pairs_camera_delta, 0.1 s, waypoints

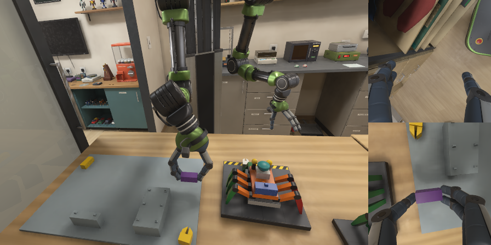R 14 155 537, -6 94 34, -99 -11 13, 44, tips 0 -32 145, 12 29 146, -12 28 146. L 512 25 933, 26 96 11, -37 0 93, 126, tips 0 75 145, 12 -74 147, -12 -74 147. Base. Camera 1312, -8 -87 -48

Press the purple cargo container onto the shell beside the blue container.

R: position x=+22 y=-68 z=-47 rotation rx=+0.2 ry=+0.2 rz=+0.4 grip=-15 thumb thumb_x=+0 thumb_y=+25 thumb_z=-8 index index_x=+0 index_y=-17 index_z=-5 middle middle_x=+0 middle_y=-18 middle_z=-5 | L: position x=+0 y=+0 z=+0 | base forward=+0 left=+0 turn_left=+0.0
